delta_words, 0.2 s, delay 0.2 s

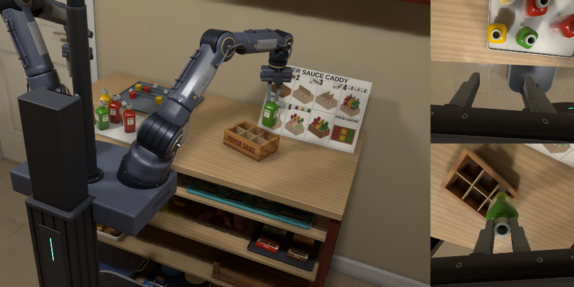R 272 725 1616, 0 100 0, 100 0 7, 22. L -480 722 1692, 0 100 0, 91 0 -42, 66. Base. Camera 962, 4 50 86, 100 -7 0

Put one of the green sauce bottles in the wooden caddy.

R down 61 tipaway 0 close 22 L right 0 B500500500
